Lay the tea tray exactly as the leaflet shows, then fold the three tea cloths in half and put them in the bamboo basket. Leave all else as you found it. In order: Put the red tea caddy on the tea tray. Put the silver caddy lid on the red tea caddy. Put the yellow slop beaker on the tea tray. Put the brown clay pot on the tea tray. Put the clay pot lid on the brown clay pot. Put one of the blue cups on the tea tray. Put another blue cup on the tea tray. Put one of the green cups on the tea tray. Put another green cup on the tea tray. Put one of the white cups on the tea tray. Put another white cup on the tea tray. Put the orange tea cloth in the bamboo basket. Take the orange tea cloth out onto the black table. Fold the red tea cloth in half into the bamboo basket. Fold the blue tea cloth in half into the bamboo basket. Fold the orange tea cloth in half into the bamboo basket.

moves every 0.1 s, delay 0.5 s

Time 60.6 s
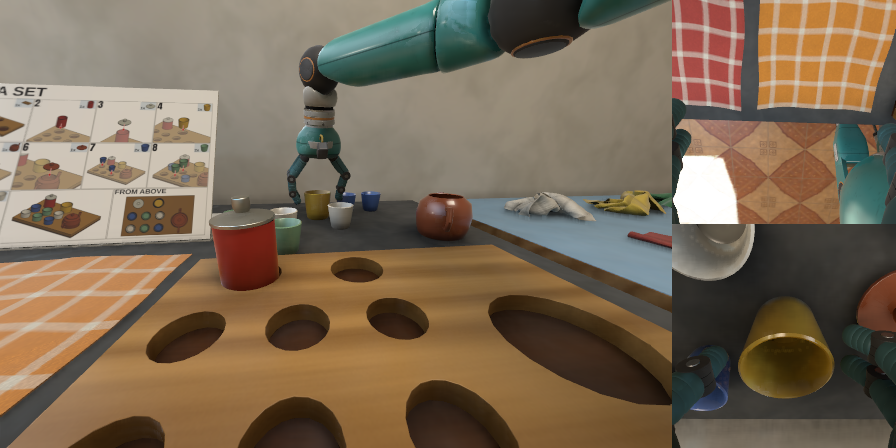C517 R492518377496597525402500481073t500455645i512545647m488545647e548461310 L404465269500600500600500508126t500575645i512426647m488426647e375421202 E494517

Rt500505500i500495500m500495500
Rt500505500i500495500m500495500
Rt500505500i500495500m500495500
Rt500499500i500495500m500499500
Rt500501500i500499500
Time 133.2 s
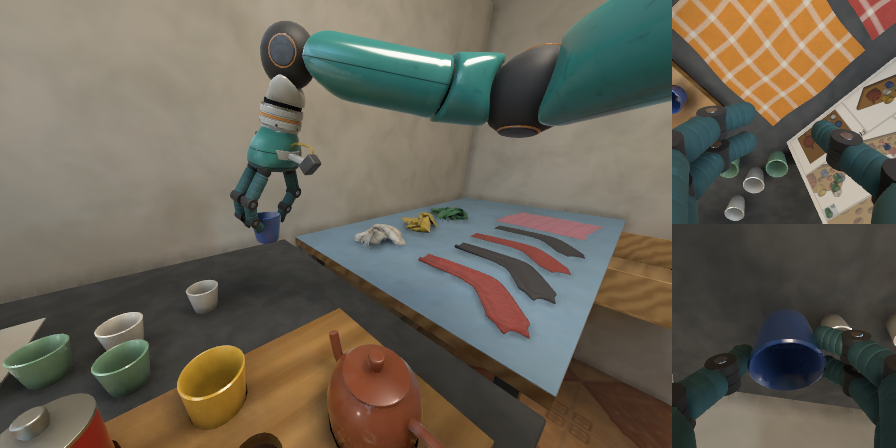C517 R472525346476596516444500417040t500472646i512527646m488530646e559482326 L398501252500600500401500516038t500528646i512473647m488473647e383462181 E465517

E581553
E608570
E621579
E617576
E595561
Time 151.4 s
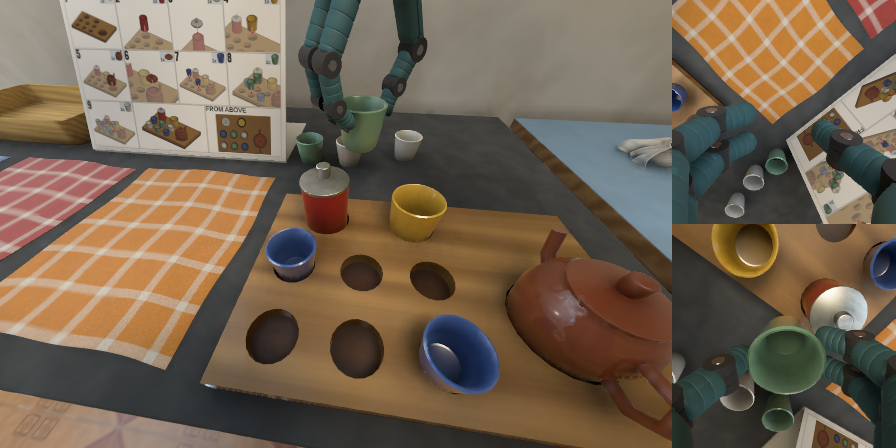C546 R510523309500600500419500441042t500471645i512529646m488530646e577477278 L444492317500600501439499580038t500528646i512473647m488473647e384453275 E509546

R500501482500484500500
R500501482500484500500
R499500481500484500500e504496500
R499500482500484500500e505490500
R500501483500484500500e505487500
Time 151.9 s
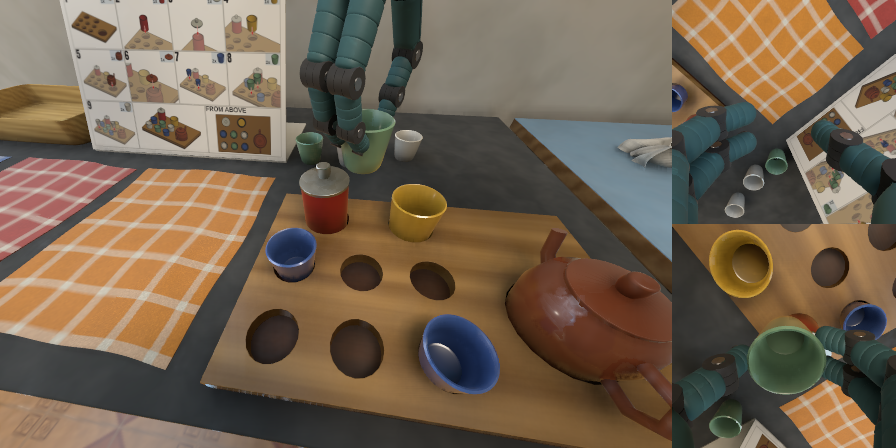C546 R510523299500600500442500419042t500471645i512529646m488530646e580478277 L444492317500600501439499580038t500528646i512473647m488473647e384453275 E509546

R500503485500485500500e503492500
R500505488500487500500
R500509489499490500500
R500513490499493500500
R499518492500496500500
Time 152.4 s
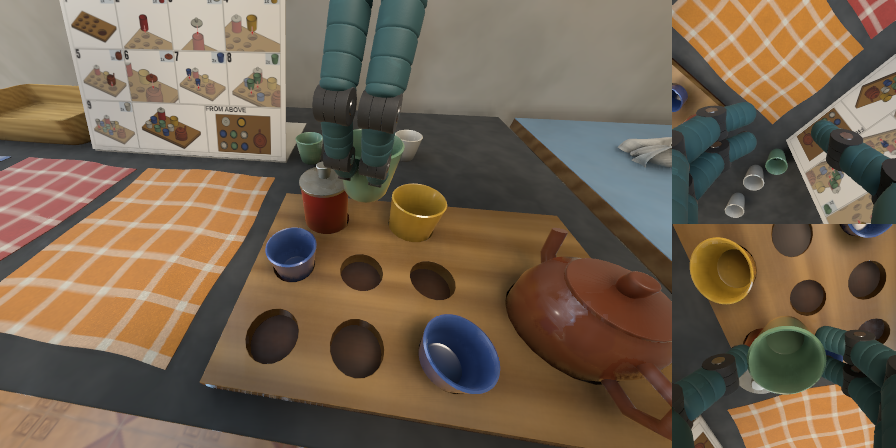C546 R509521290500600500470500405042t500471645i512529646m488530646e582472278 L444489317500600501439499579038t500528646i512473647m488473647e384450275 E509546

R499520495
R500519497
R500516499
R500512500
R500508500
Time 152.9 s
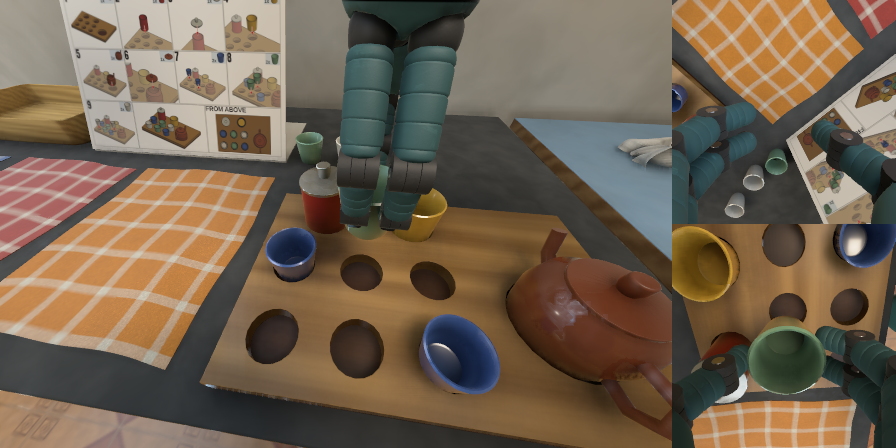C546 R509527284500600500487500401042t500471645i512529646m488530646e583475278 L444490317500600501439499579038t500528646i512473647m488473647e384450275 E509546

R500504500
hold
hold
R500500500
R500502500
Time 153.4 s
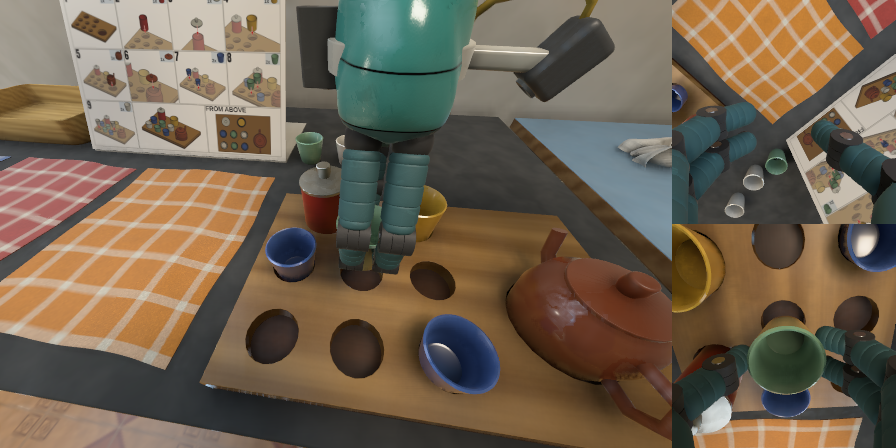C546 R509535283500600500487500401042t500471645i512529646m488530646e583479277 L444490317500600501439499579038t500528646i512473647m488473647e384450275 E509546

R500504500
R500505500
R501504501
R501504501
R500504500
R500505500
R500505500
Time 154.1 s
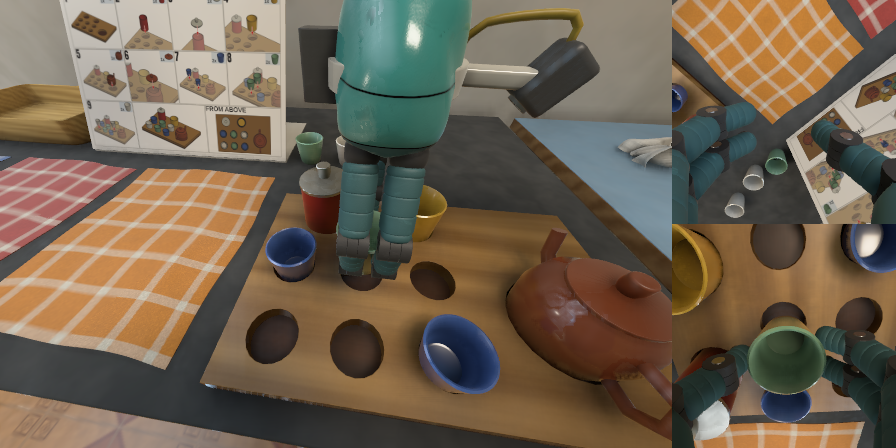C546 R509537283500600500487500401042t500471645i512529646m488530646e583480277 L444490317500600501439499579038t500528646i512473647m488473647e384450275 E509546

R500504500
R500504500
R500505500
R500505500
R500504500
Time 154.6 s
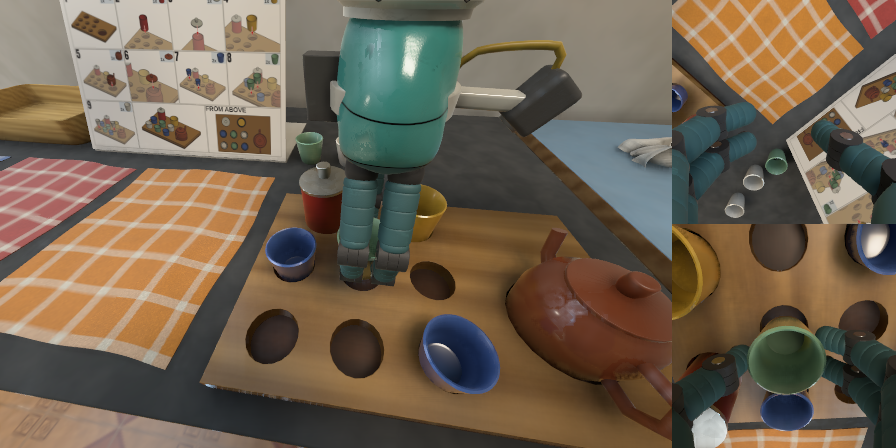C546 R509539283500600500487500401042t500471645i512529646m488530646e583482276 L444490317500600501439499579038t500528646i512473647m488473647e384450275 E509546

R500504500
R500504500
R500504500
R500505500
R500505500
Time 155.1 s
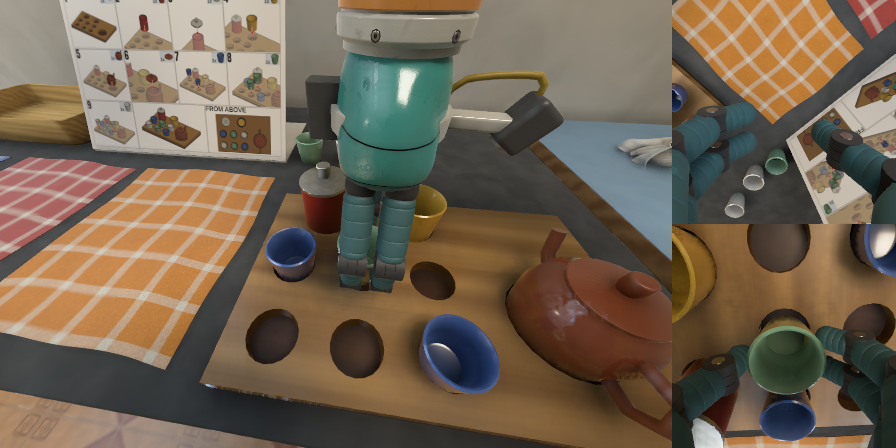C546 R509542283500600500487500401042t500471645i512529646m488530646e583483276 L444490317500600501439499579038t500528646i512473647m488473647e384450275 E509546

R500504500
R500504500
R500505500
R500504500
R500500500
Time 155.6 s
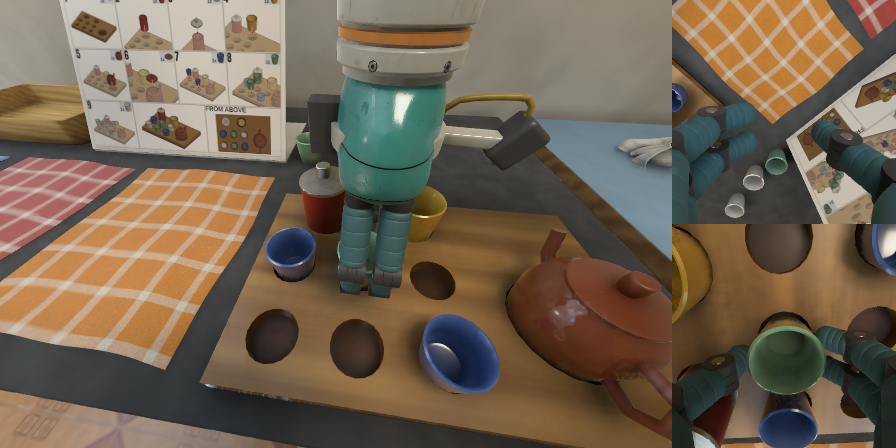C546 R509545283500600500487500401042t500471645i512529646m488530646e583485275 L444490317500600501439499579038t500528646i512473647m488473647e384450275 E509546

hold
hold
hold
hold
hold
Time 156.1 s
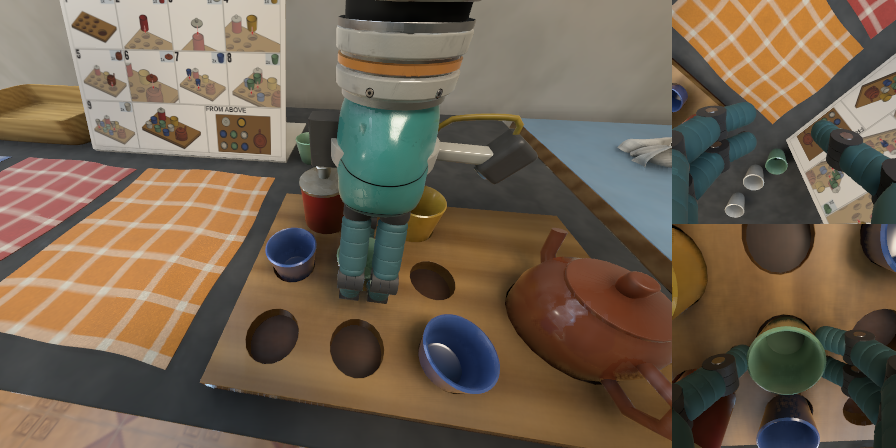C546 R510549282500600500486500401042t500470645i512529646m488529646e584488274 L444492317500600501439499580038t500528646i512473647m488473647e384453275 E509546

hold
Rt500505499i500496499m500496499
Rt500499500i500501500m500501500
Rt500498500i500502500m500502500
Rt500497500i500503500m500503500
Rt500497500i500504500m500504500
Rt500492500i500508500m500508500
Rm500506500
hold
Rm500502500
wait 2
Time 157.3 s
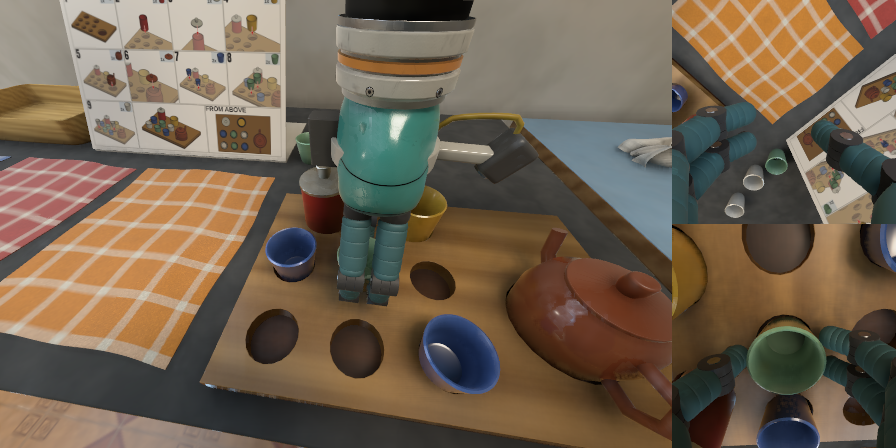C546 R509546283500600500487500401052t500466645i512534646m488534646e583485275 L444490317500600501439499579038t500528646i512473647m488473647e384450275 E509546

R500495500 L502501501500501500500t500505500i500496500m500496500
R500490500 L503503503500502500500t500513500i500487500m500487500
R500484500 L505504504500503500500t500514500i500487500m500487500
R500479500 L507505505500503500500
R500473500 L508506506500504500500i500495500
R501469501 L509508507500505500500
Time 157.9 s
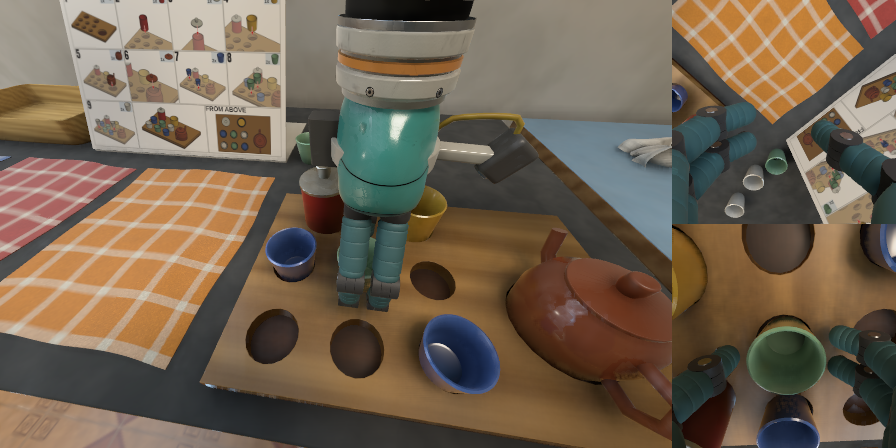C546 R509545283500600500487500401061t500460645i512538646m488539646e583485275 L444490317500600501439499579039t500529646i512472647m488472647e384450276 E509546

R503468506500502500500 L511509508500506500500
R506470511500504500500 L512510510500507500500
R508479515501509500500 L514510511500508500500
R509489517501514501500 L515511511500508500500
R511495521501517501500 L516513513500509500500
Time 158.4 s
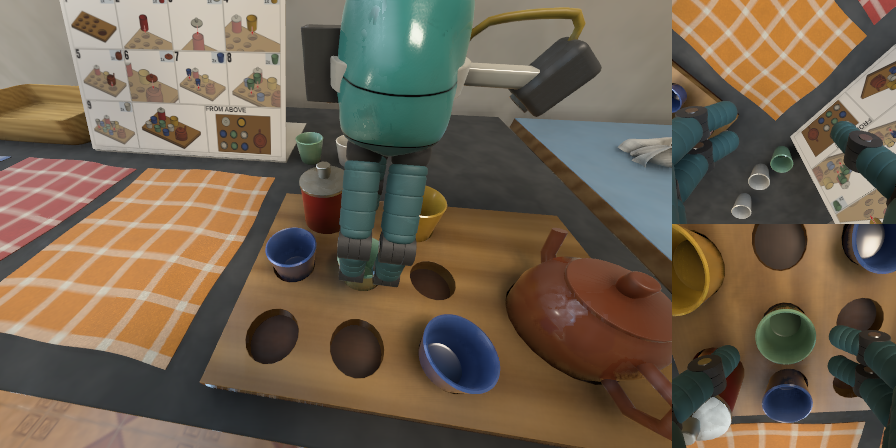C546 R509532284500600500487500401061t500460645i512538646m488539646e583478277 L448493320500600501445499584065t500542646i512460647m488460647e387453279 E509546

R512498523501517501500 L518514514500510500500
R513500525501517501500 L519515515500510500500
R513501525502516502500 L519515515500510500500
R513501525502516502500 L519515515501511500500
R514500525501517501500 L519515514501511500500
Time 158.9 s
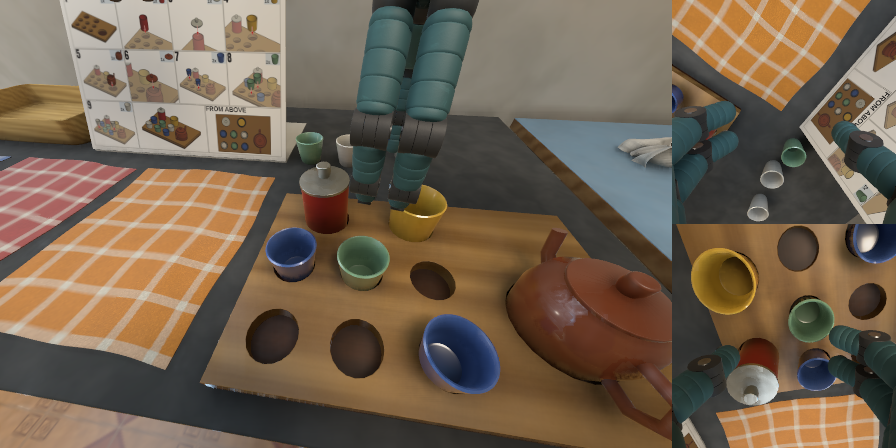C546 R514523292499600502467501406061t500460645i512538646m488539646e587472277 L456499326500600500459500591066t500542646i512459647m488460647e394457285 E509546

R513500525501517501500 L519515514500510500500
R512500525502516501500 L519515515500510500500
R513500525502516501500 L519515515500511500500
R513500524501516501500 L518515514500510500500
R513500524501517501500 L516515512500510500500
